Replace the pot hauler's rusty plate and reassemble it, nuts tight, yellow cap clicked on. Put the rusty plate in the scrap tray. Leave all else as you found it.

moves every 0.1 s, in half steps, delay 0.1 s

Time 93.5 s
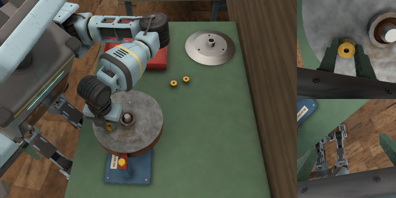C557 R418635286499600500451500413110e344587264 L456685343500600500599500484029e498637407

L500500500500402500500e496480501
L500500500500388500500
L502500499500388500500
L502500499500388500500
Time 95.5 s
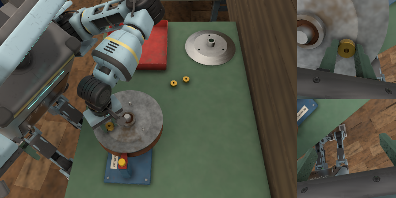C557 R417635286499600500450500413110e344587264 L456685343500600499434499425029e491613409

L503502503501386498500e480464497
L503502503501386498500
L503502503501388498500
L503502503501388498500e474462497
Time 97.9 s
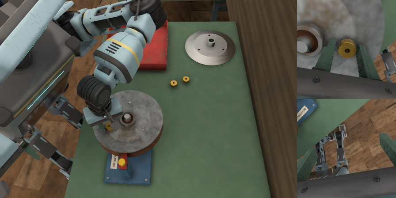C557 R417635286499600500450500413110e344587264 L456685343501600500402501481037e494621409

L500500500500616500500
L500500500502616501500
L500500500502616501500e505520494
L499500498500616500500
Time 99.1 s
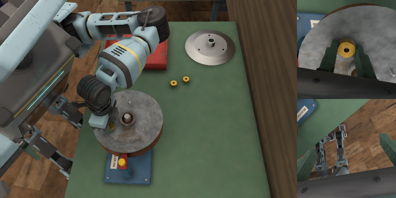C557 R417635286499600500450500413110e344587264 L456685343501600499521501598029e497631408

L500500500500438500500
L500500500500400500500e497480505
L500500500500386500500
L500500500500384500500
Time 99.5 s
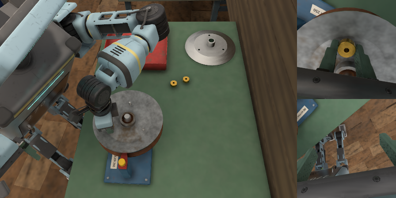C557 R417636286499600500450500413110e344587264 L456684343501600500459500591029e496628408

L500500500500382500500e495476504
L500500500500382500500
L502500499499384498500e493472504
L502498499499384498500
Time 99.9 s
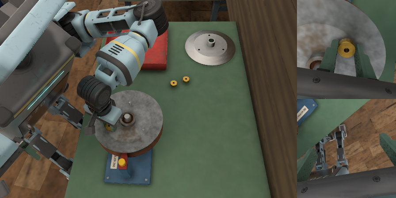C557 R417635286499600500451500413110e344587264 L456684343500600500404500527029e495623409

L502498499499384498500e491470505
L502498499499384498500
L502498501499382498500
L502498501499382498500e486466502
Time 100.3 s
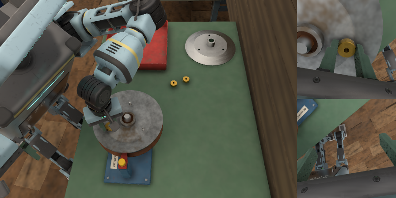C557 R417635286499600500450500413110e344587264 L456684343500600500417500444029e493618409

L504498501499384498500
L504498501501384498500
L504498501501384498500e481464499
L504498501501384496500
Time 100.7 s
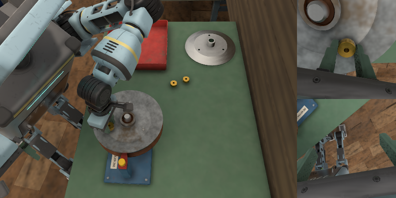C557 R417636286499600500450500413110e344587264 L456684343499600500489499401029e490611409

L505496503501382498500
L505496503499400498500
L505498503501446498500
hold
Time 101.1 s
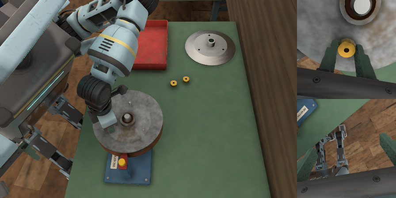C557 R417635286499600500450500413110e344587264 L456684343500600500554500416029e486605409

hold
L505486503
L508472506499504498500
L525458530499518498500e512500547
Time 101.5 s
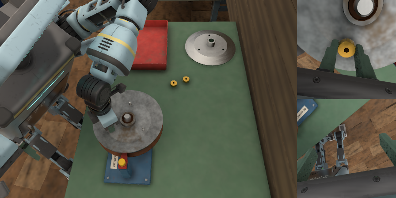C557 R417635286499600500450500413110e344587264 L456681343500600500554500416029e486604410

L546450557500534500500e532526580
L561462580501540502500e543552604
L571480594502540499500e534554615
L577492598502540499500e516546620
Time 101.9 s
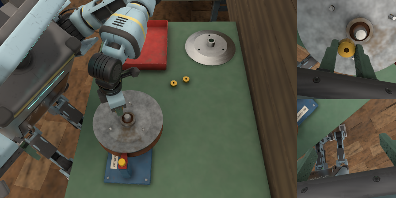C557 R418636286499600500451500413110e344587264 L469673359500600499530499404029e493612432

L577496598502540499500e504542620
L577500598502538499500e494544614
L577502598502538499500e484544609
L577506598502538499500e476546605
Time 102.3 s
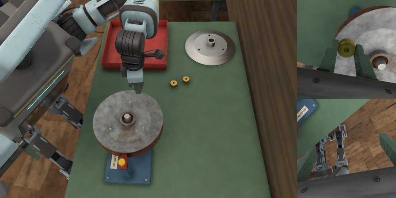C557 R418636286499600500450500413110e344587264 L485673381500600500501500400029e492622457

L577508598500540500500e470546596
L577516598500542500500e466548585
L576524597502544499500e466548575
L575536593502546499500e465544564
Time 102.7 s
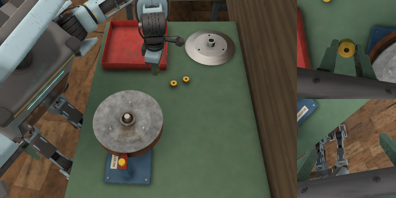C557 R418636286499600500450500413110e344587264 L502677403500600500471500404029e485633477

L572546589500548500500
L566562583500550500500
L559578574501552498500
L548596559501552498500
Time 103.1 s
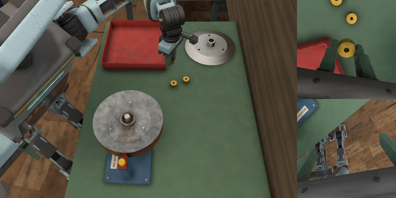C557 R418635286499600500450500413110e344587264 L516690421500600500438500422029e477642487

L536606544500548500500
L520600525500540500500
L509586510499530498500
L502570501499516498500
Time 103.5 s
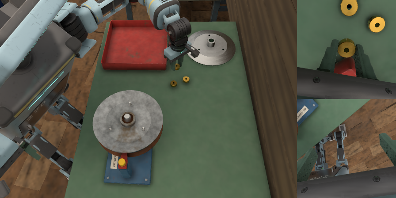C557 R418635286499600500451500413110e344587264 L521711427500600500418500443029e476647489

L500554500500506500500e507502496
L500528500
hold
hold
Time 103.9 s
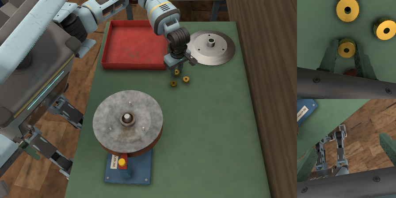C557 R417635286499600500451500413110e344587264 L521718428500600500416500446029e477647488

hold
L500504500500500500514
hold
hold
hold
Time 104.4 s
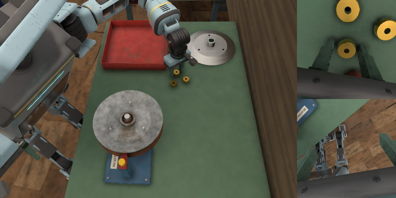C557 R418636286499600500451500413110e344587264 L521718428500600500416500446043e477648488

L499490498
L499476498
L499450498500502500500
L498420494500508500500
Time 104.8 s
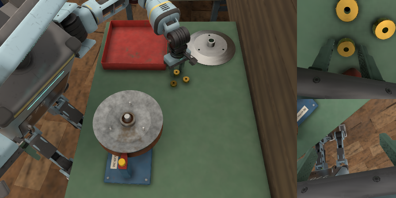C557 R418635286499600500450500413110e344587264 L521715427500600500416500446043e476647489

L491398482500516500500
L480390466500520500500
L466398449500522500531
L455412432500522500500e527462465
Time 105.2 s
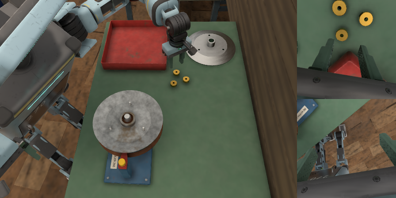C557 R417635286499600500450500413110e344587264 L518693422501600500410501457043e478642487

L447428420501522502500e534454453
L442444409501522502500e539454441
L437462404501520502500e539458434
L433474399500518500500
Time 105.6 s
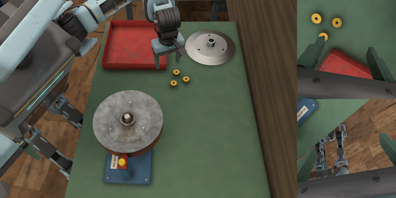C557 R418636286499600500450500413110e344587264 L506678404501600500404501472074e486633475

L432484397500518500500
L432490397498518501500
L432496397498518501500e530466402
L432500397499516502500e523464393
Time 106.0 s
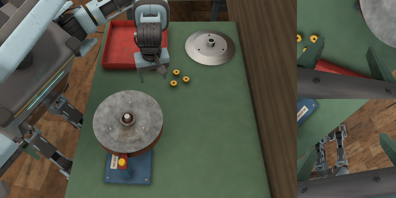C557 R418635286499600500450500413110e344587264 L491675381501600500401501486074e494625455

L432502397499516502500e517472389
L432504397500516500500e510476385
L440514409500516500500
L452532429498516501500
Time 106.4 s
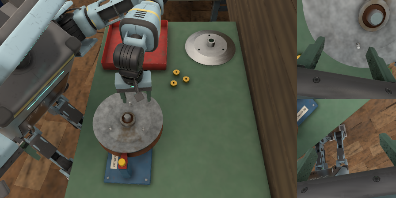C557 R418636286499600500450500413110e344587264 L477676359501600501400501498074e496620430

L471546456498512501500
L489552482
L499542498
L501520502
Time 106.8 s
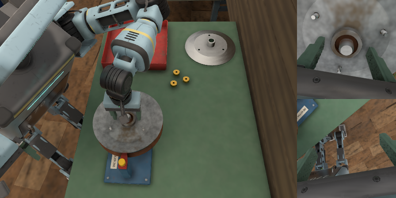C557 R418635286499600500451500413110e344587264 L471685351500600500400500505074e498624422

hold
hold
L502500499
hold
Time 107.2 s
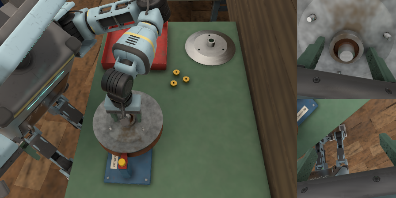C557 R417635286499600500450500413110e344587264 L471687351500600500400500505074e498625422

L501500498498500501500
L501500498498500501460
L500500500500500500460
L500500500500500500460
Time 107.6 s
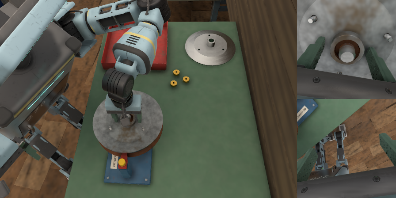C557 R418635286499600500450500413110e344587264 L472687350500600499400500505058e498625423

L500500500500500500460
L502500499500500500490
L502500499500500500490
L502490499500500500490
L502470499
L502450499e492472507
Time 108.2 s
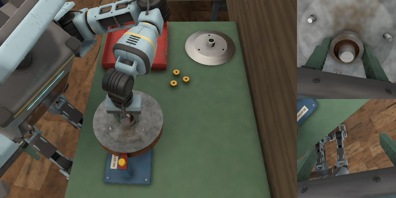C557 R418636286499600500450500413110e344587264 L472686351499600500400499505056e498625423

L500434500e488462508
L524438505498494499500
L565452514498482499500
L601460525500472500500
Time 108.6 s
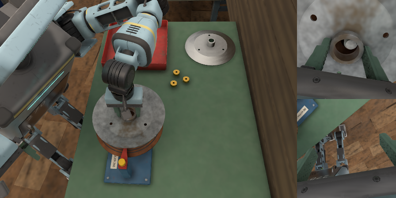C557 R417635286499600500451500413110e344587264 L478676352500600499400500499056e497620427

L617470528500470500500
L619480530499470498500
L620488532499470498500e502510529
L624488531499470498500e502510520
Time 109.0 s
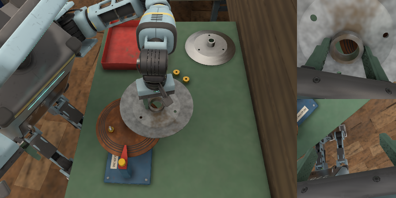C557 R418635286499600500451500413110e344587264 L504673359500600499403499477056e497623436

L624490531499472498500e501506510
L619502530499470498500e504512499
L612518528499466498500e506518492
L597548524499464498500e509526487
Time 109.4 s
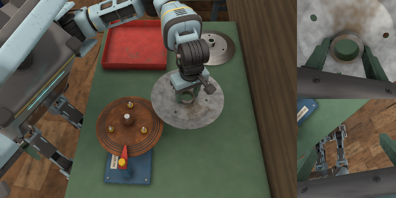C557 R418636286499600500450500413110e344587264 L530676366499600499411499454056e498627436

L576576517499462498500e511538486
L550598513499464498500e512548490
L529610506499466498500e510548491
L515604502500470500500e508546485
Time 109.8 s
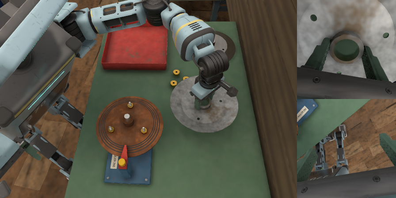C557 R418636286499600500451500413110e344587264 L543698370500600499427499431056e501637434

L504588499500478500500e505536488
L499566496499486498500
L495550497
L497528497
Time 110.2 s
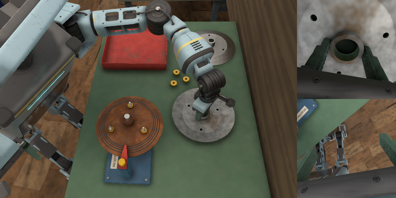C557 R418636286499600500450500413110e344587264 L543717370500600500436500423056e501645432

hold
L498500499500500500500
hold
hold
L498508499500500500518
